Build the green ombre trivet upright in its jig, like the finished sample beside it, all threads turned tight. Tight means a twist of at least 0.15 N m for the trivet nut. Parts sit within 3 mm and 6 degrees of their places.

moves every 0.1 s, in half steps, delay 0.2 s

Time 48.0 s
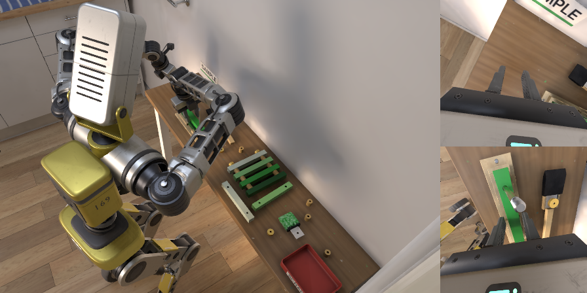C549 R478728486515598509584482551034e510658423 L455725540529591531573500432034e372657505

R500444497 L503496498
R511416485502510503500e514448478 L515482482
R522398472503522505500 L533466463
R533390463505526507500 L554456438
R535394456505526507500 L569456418
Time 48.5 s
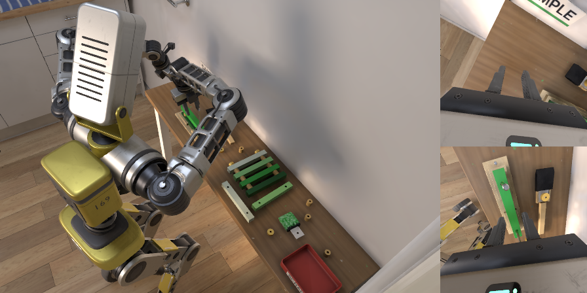C549 R481711483514599509588483545034e513648419 L458721537529591531573500432034e373656505

R546410444506528505500 L577466407e573460500
R556428429506528505500 L580472405
R566454417506526505500 L582478404
R572478411505526504500 L583482403
R575496409505528504500 L583484403e600474479
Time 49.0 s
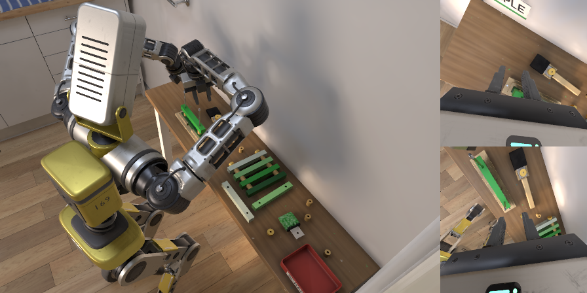C549 R493690467511599513597486521034e526637400 L478712513529590531573500432034e392647505

R577506407505528504500 L583486403e601476471
R578514406505526504500 L583488403e601482463
R577520407507526503500 L581496402498502501500e602490458
R575524409507528503500 L582506404e602500451
R575528409507528503500 L582518404e600510445
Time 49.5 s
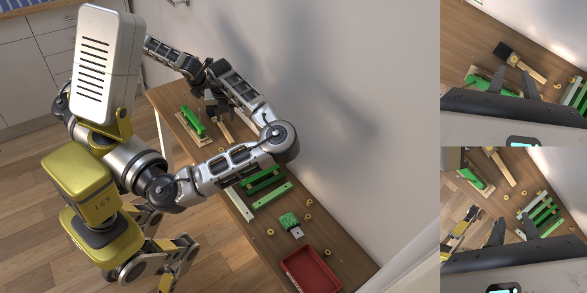C549 R514691442511598516599489496034e541641370 L500709487529591531573500432034e420642497

R575530409507526503500 L578534406e597522440
R574530410508526501500 L575548411e592530436
R575532411507526500500 L569566420
R575534411507526500500 L558578430
R575536411507528500500 L542576449
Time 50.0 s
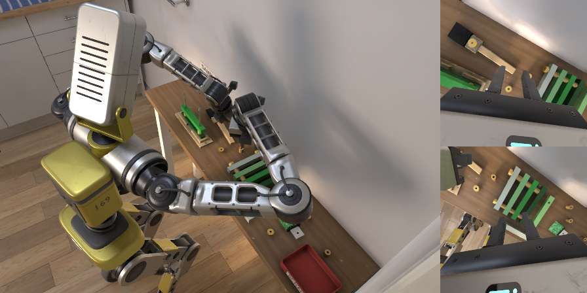C549 R533699418514597520595492471034e542654338 L521719463528591530573500431034e445648480

R574536410507528500500 L528560466
R574538410507526500500 L512534486
R575538411506526498500
R575538411506528498500 L501500502
R575538411508528497500e442546445
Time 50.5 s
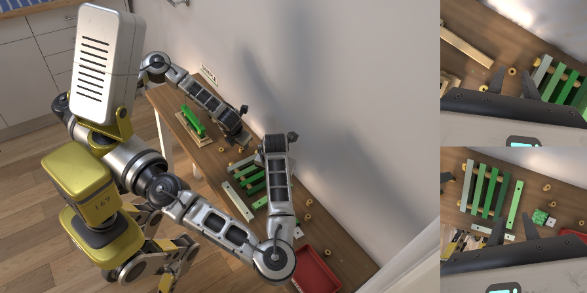C549 R553709394519595523585495448034e530670312 L527732455529591530573500431034e453658473

R575538411508526497500
R573540412508526497500
R574542410507528495500
R575542411507528495500e460524474
R573544412507526495500e471518483
